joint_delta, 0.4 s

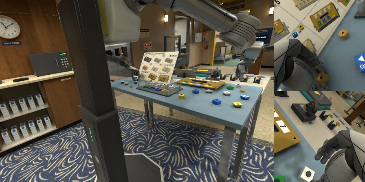R joints 39 46 -41 62 69 -41 -13, 747 -424 916, 0 0 -100, 92 40 0, 43, tips 14 21 134, 25 81 135, 7 81 135, -11 44 71. L joints 4 62 -41 106 41 -31 13, 497 388 866, 0 0 -100, -87 50 0, 18, tips 16 -33 134, 26 -67 135, 7 -66 135, -11 -46 60. Torso joints 917. Base. Camera -352 -622 1196, 61 72 -33, 74 -66 -9

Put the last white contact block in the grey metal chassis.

R500499499501498500503499t500500500i500500500m500500500r500500499 L500500500500500500500485t498481494i498510496m499508497r500500500 B500500500
